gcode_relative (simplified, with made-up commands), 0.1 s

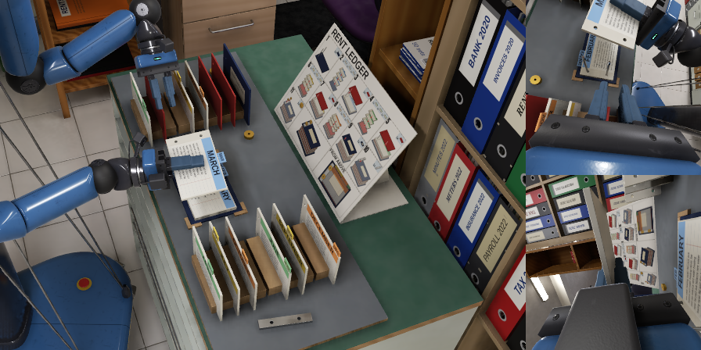R 479 -5 154, 99 11 10, 9 4 -99, 9. L 390 176 171, 22 -63 -75, -93 -36 2, 22. Base. Camera 552 -1041 1309, 5 66 -75, 100 -2 5

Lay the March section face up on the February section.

T1 G91 G1 X0.3 Y14.8 Z-7.4 A-0.6 B1.6 C1.6 S0.4
